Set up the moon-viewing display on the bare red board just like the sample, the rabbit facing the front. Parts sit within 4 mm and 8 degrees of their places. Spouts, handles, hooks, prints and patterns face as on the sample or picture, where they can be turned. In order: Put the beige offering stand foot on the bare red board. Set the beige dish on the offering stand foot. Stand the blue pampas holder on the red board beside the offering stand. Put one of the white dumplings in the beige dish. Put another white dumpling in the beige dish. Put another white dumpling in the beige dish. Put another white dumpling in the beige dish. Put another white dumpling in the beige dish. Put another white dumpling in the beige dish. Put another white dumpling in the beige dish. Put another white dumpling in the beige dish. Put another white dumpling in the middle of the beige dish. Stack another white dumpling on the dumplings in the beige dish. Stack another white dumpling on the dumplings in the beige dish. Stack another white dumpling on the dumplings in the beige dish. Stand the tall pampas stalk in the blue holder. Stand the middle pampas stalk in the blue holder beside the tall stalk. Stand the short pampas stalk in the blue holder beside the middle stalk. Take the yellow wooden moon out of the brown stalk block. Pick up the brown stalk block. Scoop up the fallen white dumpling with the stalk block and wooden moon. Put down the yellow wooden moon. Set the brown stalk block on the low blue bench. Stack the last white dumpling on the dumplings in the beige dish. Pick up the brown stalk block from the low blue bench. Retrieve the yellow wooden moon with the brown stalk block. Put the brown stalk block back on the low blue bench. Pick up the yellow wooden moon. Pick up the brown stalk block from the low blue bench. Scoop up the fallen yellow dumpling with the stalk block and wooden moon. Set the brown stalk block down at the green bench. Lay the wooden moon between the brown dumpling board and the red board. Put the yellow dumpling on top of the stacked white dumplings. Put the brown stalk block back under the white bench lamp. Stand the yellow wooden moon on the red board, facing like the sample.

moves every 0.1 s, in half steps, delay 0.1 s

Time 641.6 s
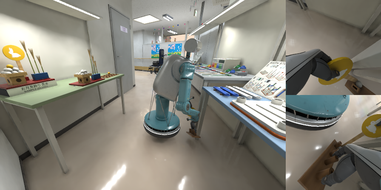C522 R640696474514587453515545588078t516504625i521597627m505596626e586603439 L660678551499577436444446436003t516462624i521444625m505443625e607598619

R496492501 L495488497501504496500
hold
L500498500500500498500
Rt499515500i500495501
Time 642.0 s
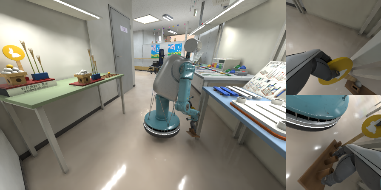C522 R639695474514588454515544589078t516504625i521597627m505596626e584602438 L659675550500577437441449438003t516462624i521444625m505443625e605598620

hold
R500498500 Lt502479491i499513495m500506497
L500500498
R502498500502500500500 L504500499500502502500
